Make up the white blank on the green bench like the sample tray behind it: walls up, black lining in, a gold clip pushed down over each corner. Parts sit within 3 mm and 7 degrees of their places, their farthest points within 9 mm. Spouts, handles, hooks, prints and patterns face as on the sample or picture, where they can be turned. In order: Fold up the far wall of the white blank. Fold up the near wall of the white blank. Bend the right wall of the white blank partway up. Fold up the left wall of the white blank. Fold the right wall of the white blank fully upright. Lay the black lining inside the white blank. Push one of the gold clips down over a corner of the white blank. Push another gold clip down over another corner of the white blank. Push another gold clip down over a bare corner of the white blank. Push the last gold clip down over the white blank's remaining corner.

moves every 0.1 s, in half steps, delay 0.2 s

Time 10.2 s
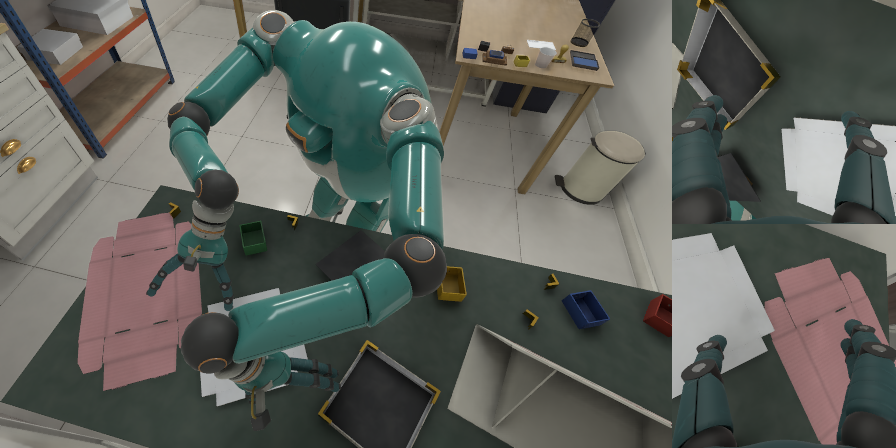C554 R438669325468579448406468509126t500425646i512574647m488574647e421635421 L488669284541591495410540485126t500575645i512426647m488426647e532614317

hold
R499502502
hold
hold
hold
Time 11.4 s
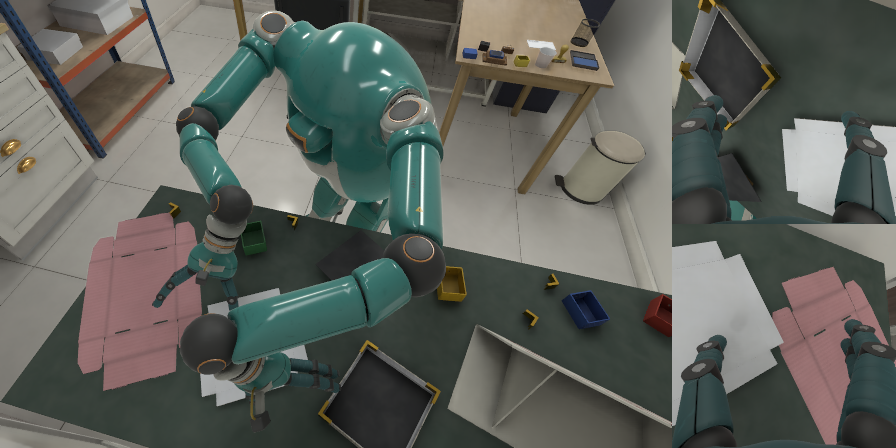C554 R440672322466578447407466509126t500425646i512574647m488574647e423636419 L488671284541591495410540485126t500575645i512426647m488426647e532614317

R504528501 L499528504
R502524501 L498516508
R500516500e498500501 L497506512
R498518499499500502500e498498501 L496504513
L497502512e502492501
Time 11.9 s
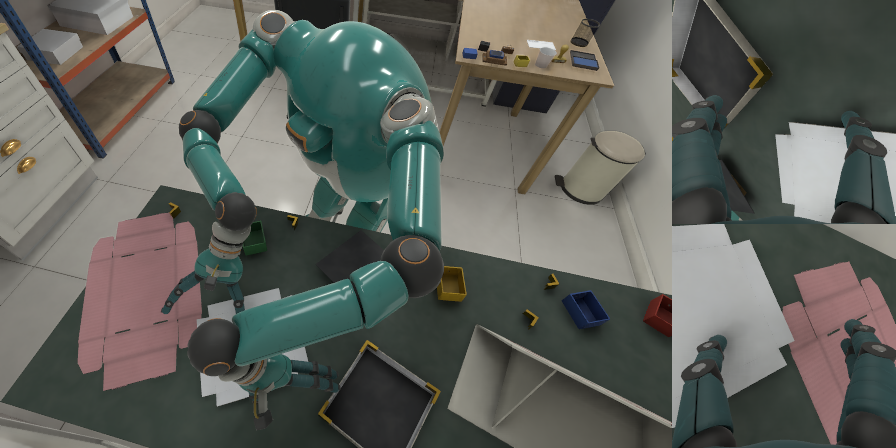C554 R442677322469577445406467507126t500426646i512574647m488574647e423639420 L488677286542591495410541485126t500575645i512426647m488426647e532616317

L498496508e500484500
L496490507e500484500
L495486509
Rt500498499 L494482513
L493482517
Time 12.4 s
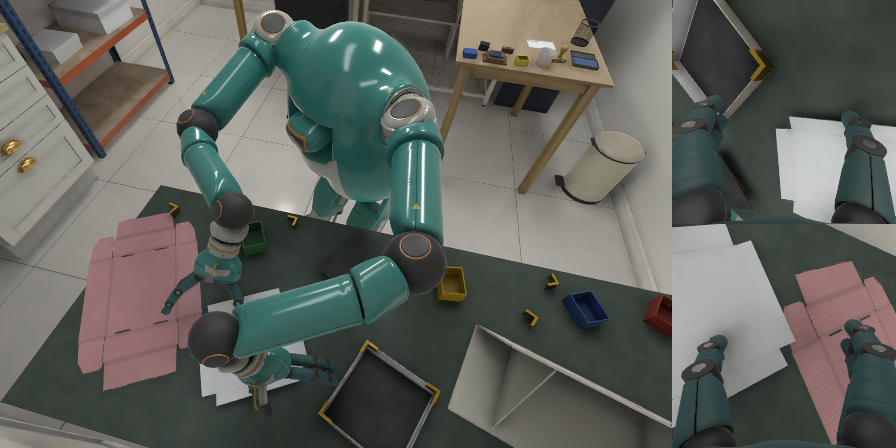C554 R442677322470578444405468506126t500426646i512574647m488574647e422639421 L488675288542591495410541483126t500575646i512426647m488426647e532613317

L494486521e502486501
L493492523e499482502
Rt500497499 L494498519e498486501
L497502512
Lt500501500
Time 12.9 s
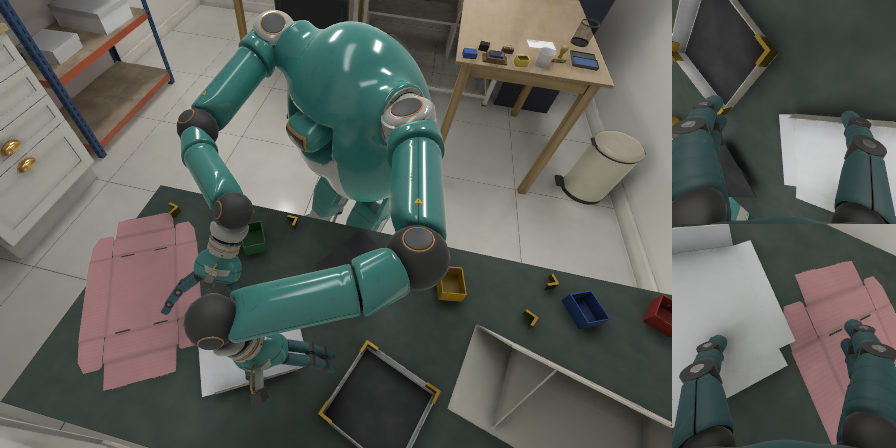C554 R441677322470578444405468507126t500425645i512574647m488574647e422639421 L486672294542591495410540485126t500575646i512426647m488426647e532609317

hold
L499500498
L498502499
L496506507
L496510513
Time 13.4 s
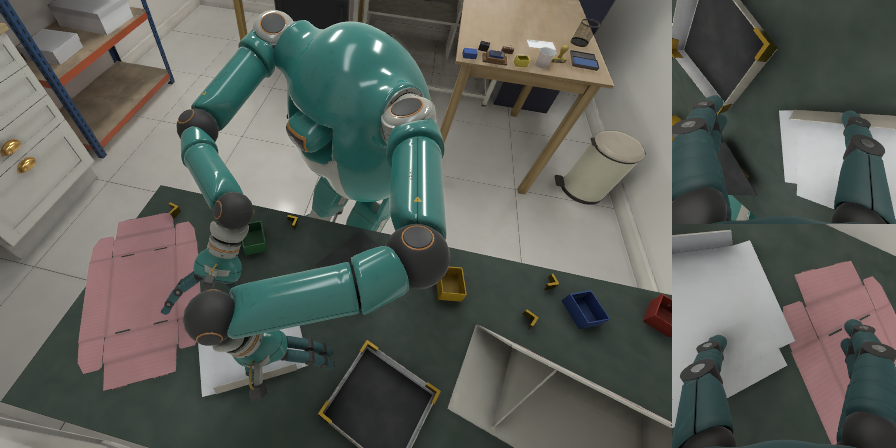C554 R441677322470578444405468507126t500425645i512574647m488574647e422639421 L486672294542591495410541485126t500575646i512426647m488426647e532609317

L495514517t500500499
L494516519t500500499
L494514519
L493508517
L492504519
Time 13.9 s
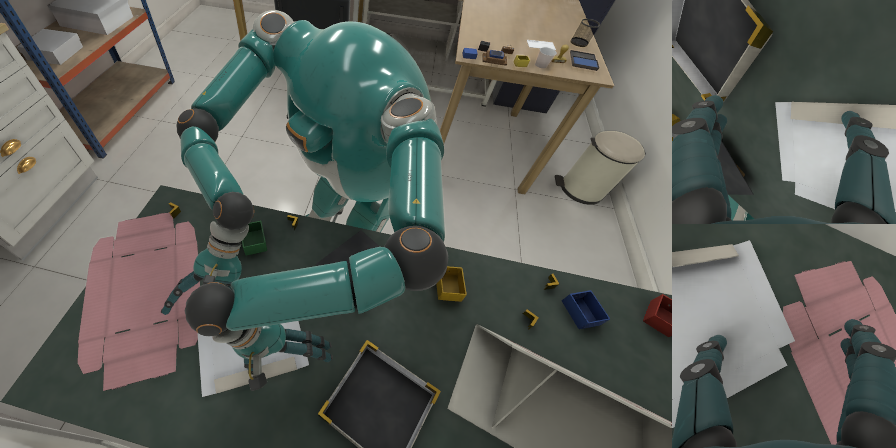C554 R441677322470578444405468507126t500425645i512574647m488574647e422639421 L484675299542591495410541485126t500575645i512426647m488426647e532611317

R500512500t500497499 L494502519
R501500502508500507500 L494502519
R499486510512500508500 L497502518
R491476529517500507500 L507502511500494500500t500500501
R484474547519500506500t500501501 L519506506500490500500
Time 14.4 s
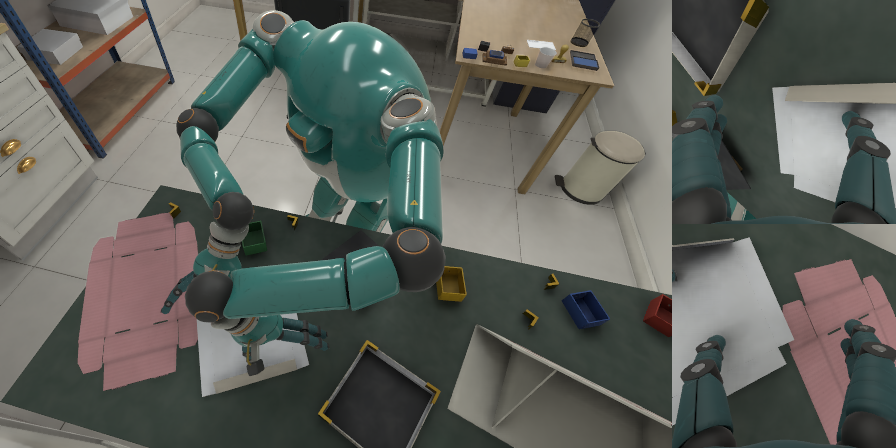C554 R441676323468579448406466505126t500423645i512574647m488574647e423637420 L483676304542591495410541485126t500575645i512426647m488426647e531611317

R481482557520500504500t500502501 L515514505
R481492557518500503500 L506518502
R485496544514500502500 L502518499
R490498528512500501500 Lt500499500
R494504513
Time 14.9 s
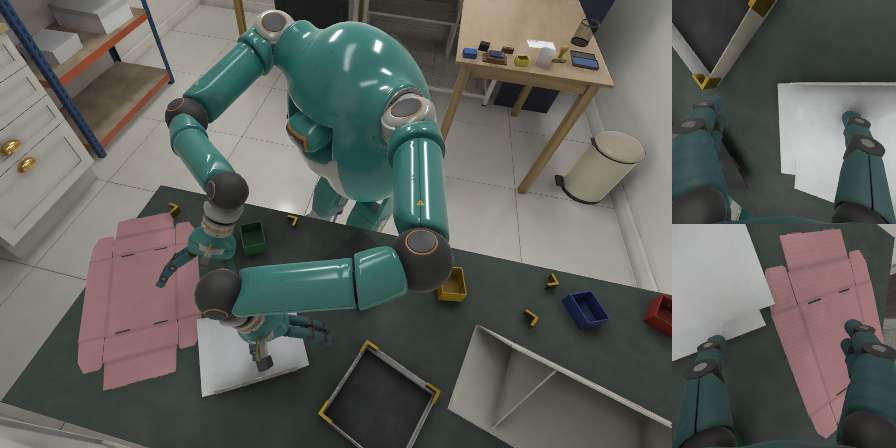C554 R436672338465585461408462499126t500425646i512574647m488574647e416633423 L485677305540592497410539481126t500575646i512426647m488426647e534611317

R498514501
R499522498
R501522496
R503516490
R502510486
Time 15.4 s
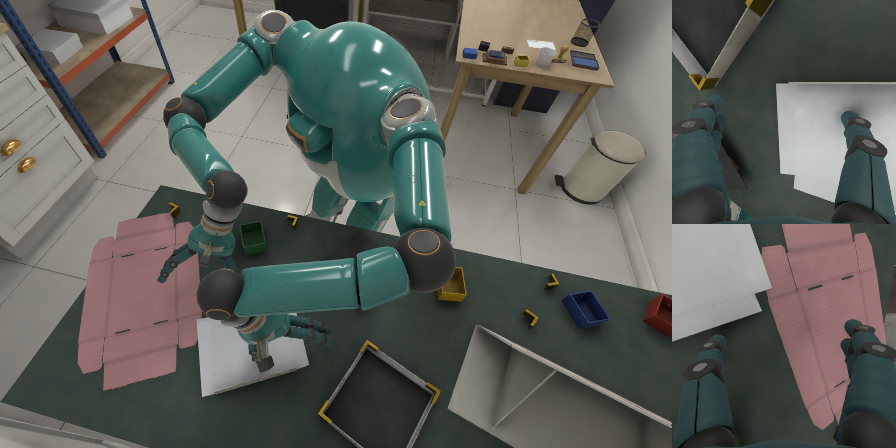C554 R436676339465586463408461498126t500425646i512574647m488574647e415634424 L485677305539592496409538481126t500575646i512426647m488426647e535611317

R503504484
R505502485
R503496488
R501490490498502499500
R501486488496502499500 Lt500501500
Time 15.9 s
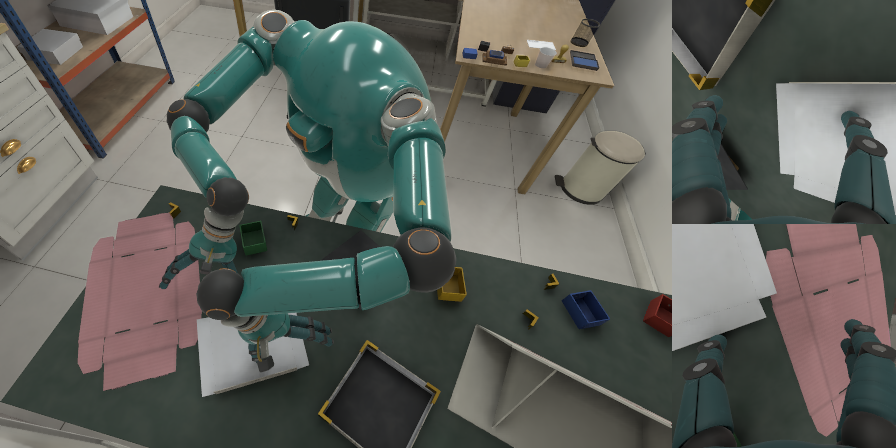C554 R436676337465586464408461497126t500425646i512574647m488574647e418634422 L485677305539592496409538481126t500575646i512426647m488426647e535611317

R504484487494502498500
R505486483490502499500e505504497
R506488481488502499500t500499499
R506494481488502499500
R505500483488502499500
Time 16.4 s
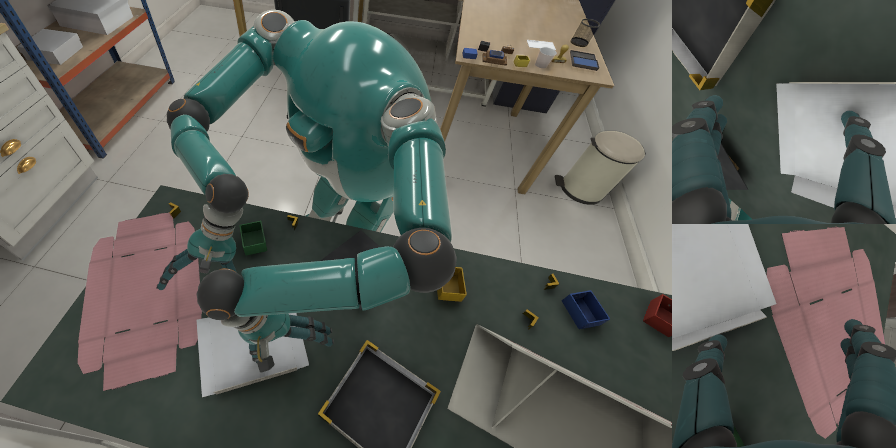C554 R437672334466584459407462500126t500425646i512574647m488574647e418633422 L485677305539592496409538481126t500575646i512426647m488426647e535611317

R503502488 Lt500501499
hold
hold
hold
hold
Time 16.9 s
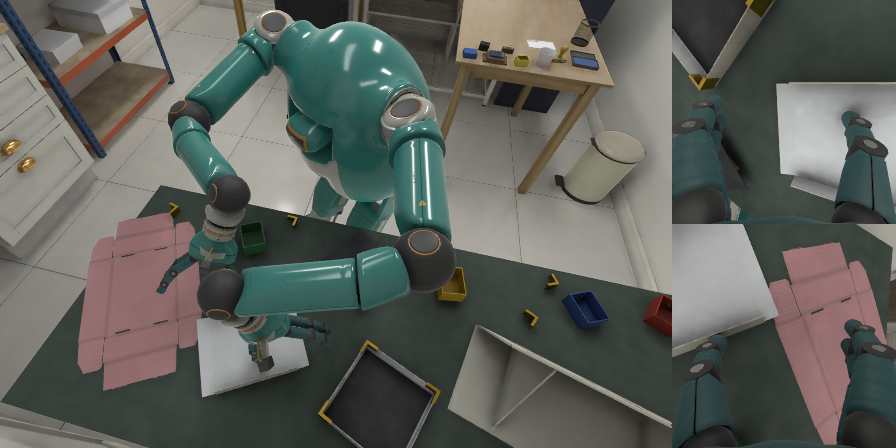C554 R438672332466582455407463502126t500425645i512574647m488574647e418634422 L485677305539592496409538481126t500575645i512426647m488426647e535611317

hold
R499504496
hold
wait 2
R502508492494500500500
R505512485490500499500
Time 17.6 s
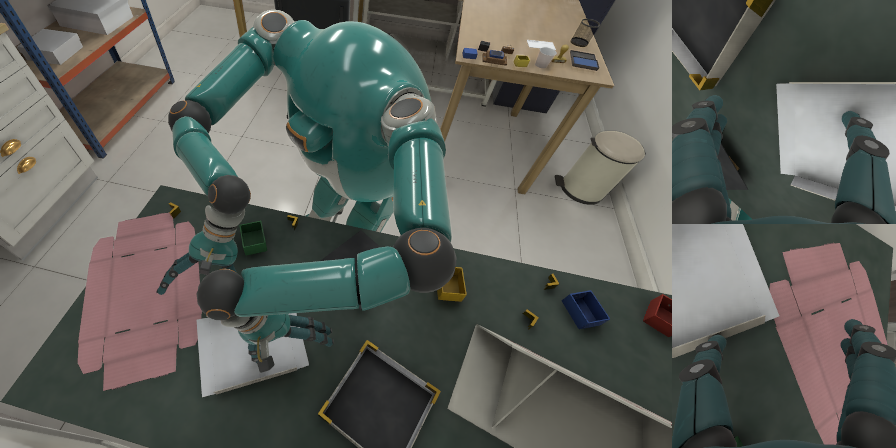C554 R438672331466583455407463502126t500425645i512574647m488574647e419634422 L485677305539592496409538481126t500575645i512426647m488426647e535611317

R505516483490500499500
R506518481490500499500
R503518482490502499500 Lt500500501
R503512482492502500500
R504508478
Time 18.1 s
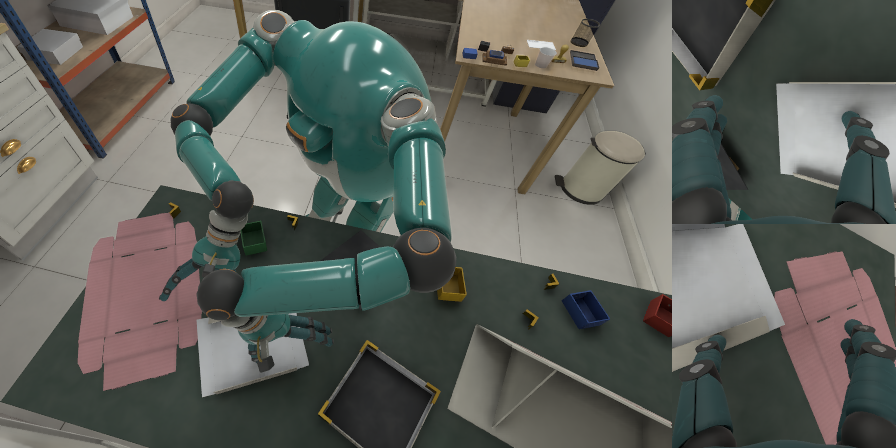C554 R440675327468579448407465505126t500425645i512574647m488574647e419638422 L485677305539592496409538481126t500575645i512426647m488426647e535611317

R505504476t500500501 L501512498
R507502477500500500500 L490504493502506492500
R505500483 L481496488500510492500t500501499
R501494502500504500500t500501500 L486488483
R499486525500508500500 L497482480
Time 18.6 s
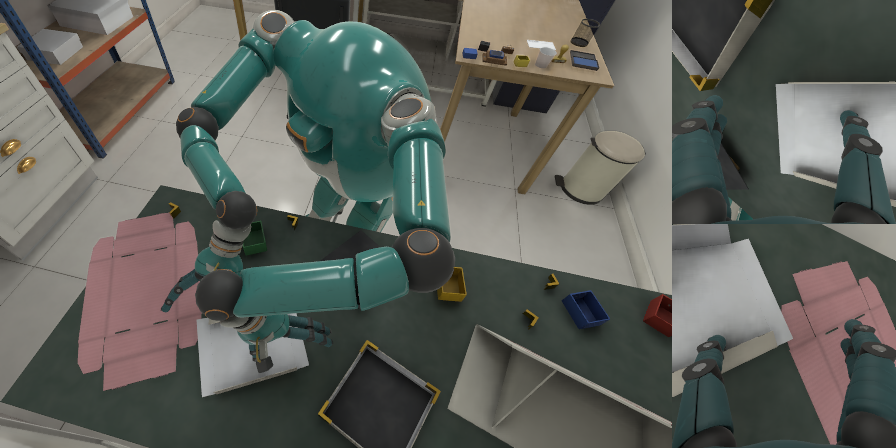C554 R442677322467577446406465507126t500424646i512574647m488574647e424637419 L484677304540592496409539484126t500574647i512426647m488426647e532611317

R496484534502508501500 L505484476
R493488531506502500500 L508490473
R490492526510500501500 L509494471
R494492521512500501500 L507492475
R497480512 L505480485e499480502
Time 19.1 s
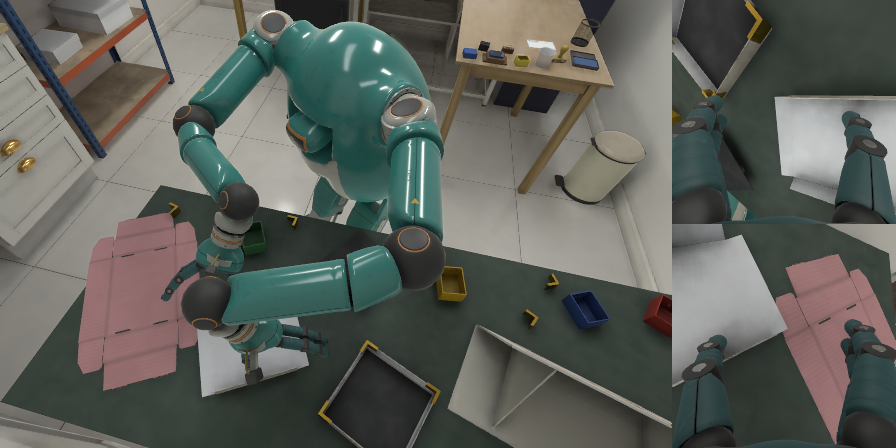C554 R440673328465579449407465509126t500425646i512574647m488574647e420636421 L484673298542591495410541485126t500575645i512426647m488426647e531610317

R497468503502500499500 L501470496499502502500e501468502
R482464511501494496500 L496474505500506506500e512474501
R463468527502488492500 L491486510499512512500
R440466541504482493500e439498551 L483488514498518520500
R426462551506480495500 L480486517497522524500
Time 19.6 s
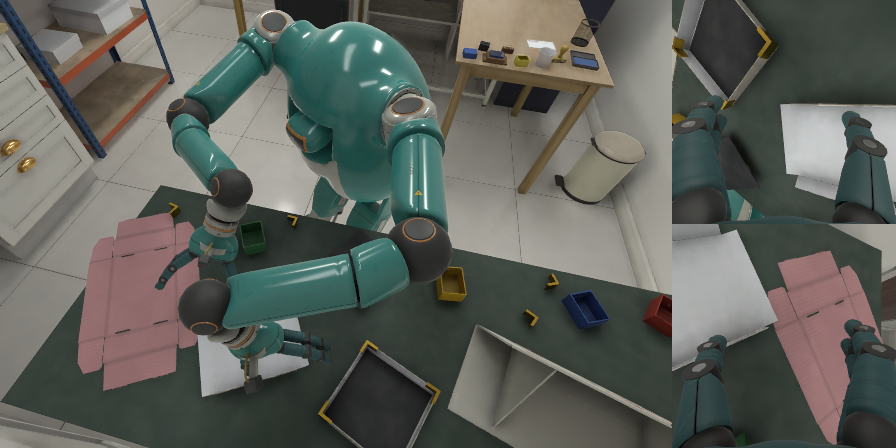C554 R437666332467581452406465505126t500425646i512574647m488574647e414632425 L484668296539592494408538488126t500575645i512426647m488426647e534605317

R418464557505480497500 L477484520495526524500
R416466559506480502500 L475484520495526524500
R415472560507482506500 L475486522495526524500
R416476559508486509500 L472488523493528523500
R416478559509486513500 L472488523492530521500
